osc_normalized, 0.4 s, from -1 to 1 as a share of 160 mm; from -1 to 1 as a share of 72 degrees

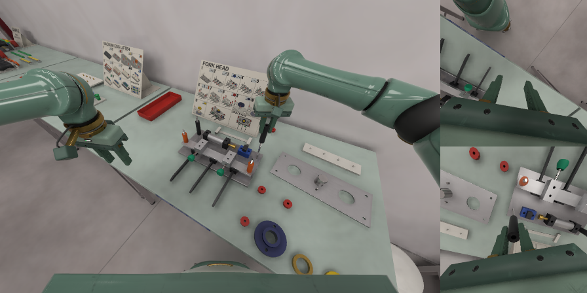R 535 -165 191, 0 0 -100, -1 100 0, 21. L 388 301 204, -1 0 -100, 15 99 0, 46. Base. Head 0 49. Camera 133 1 555, 66 0 -75, 0 -100 0

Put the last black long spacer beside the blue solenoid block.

[-0.002, 0.001, -0.041, 0.000, 0.000, 0.000, 1.00, 0.000, 0.000, 0.000, 0.000, 0.000, 0.000, 0.16, 0.000, 0.000, 0.000, 0.000, 0.000]
